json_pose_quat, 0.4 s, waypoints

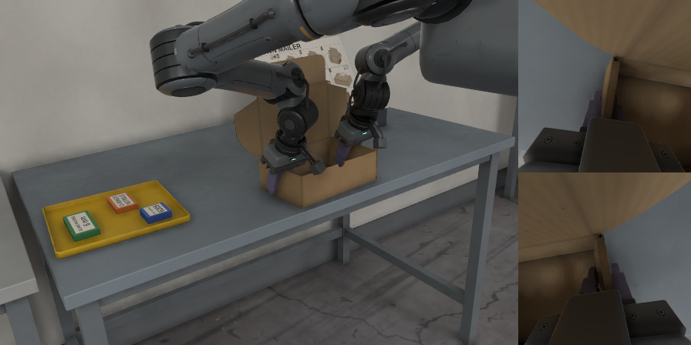R 522 -125 814, 46 -2 -89, 5 -100 5, 25. L 507 105 805, 45 2 -89, 5 -100 0, 15. Base. Camera -378 683 1264, 79 -48 -37, -54 -84 -6
{"right": {"position": [0.522, -0.125, 0.814], "rotation": [0.017, 0.971, 0.029, 0.238], "gripper": 0.025}, "left": {"position": [0.507, 0.105, 0.805], "rotation": [0.007, -0.973, -0.021, -0.229], "gripper": 0.015}, "base": [0.000, 0.000, 0.000]}

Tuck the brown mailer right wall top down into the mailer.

{"right": {"position": [0.521, -0.133, 0.809], "rotation": [0.023, 0.972, 0.027, 0.233], "gripper": 0.009}, "left": {"position": [0.506, 0.103, 0.802], "rotation": [0.005, -0.972, -0.020, -0.234], "gripper": 0.014}}
